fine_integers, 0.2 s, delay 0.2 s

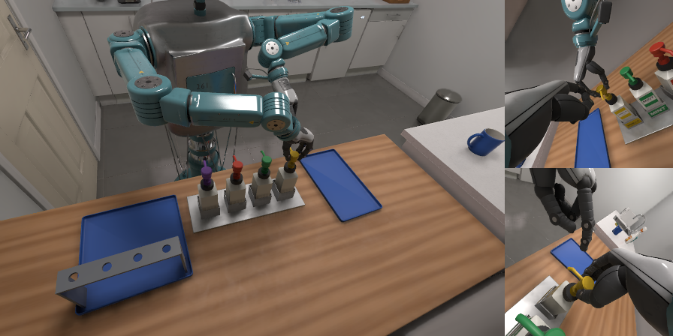R 554 48 202, 1 2 -100, 19 98 2, 17, tips 16 30 124, 24 62 125, 7 62 125. L 446 98 234, 28 0 -96, -96 8 -28, 0, tips 32 -78 95, 29 -108 122, 5 -40 64. Base. Camera 869 -388 710, -50 44 -75, 57 81 10
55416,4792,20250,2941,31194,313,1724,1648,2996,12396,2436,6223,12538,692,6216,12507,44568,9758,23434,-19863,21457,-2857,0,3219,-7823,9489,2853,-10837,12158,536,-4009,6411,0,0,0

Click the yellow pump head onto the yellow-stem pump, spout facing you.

55380,4786,20284,2958,31199,291,218,1972,5924,11187,2146,4655,11969,576,4764,11887,44636,17355,25781,-17382,24742,-1815,0,3219,-7830,9492,2866,-10894,12139,538,-4002,6432,-13,6,0
